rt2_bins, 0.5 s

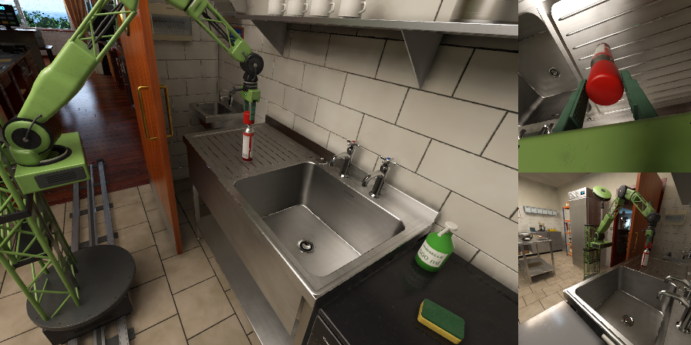R 871 -231 231, 0 0 -100, 11 99 0, 53. Base. Camera 229 -1173 622, 52 67 -52, 81 -58 7

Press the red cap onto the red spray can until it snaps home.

0 128 125 128 128 128 128 140 128 128 128
